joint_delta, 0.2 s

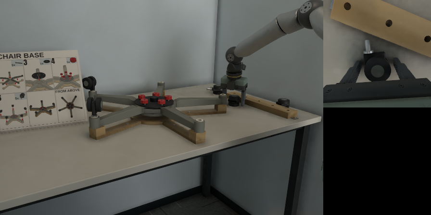R joints 50 62 33 73 -48 55 -95, 587 -371 17, 0 -17 -99, -100 -2 0, 75. Torso joints 461. Camera 75 974 427, 54 -79 -30, -82 -57 1

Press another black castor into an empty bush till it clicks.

R500500500501500499500500
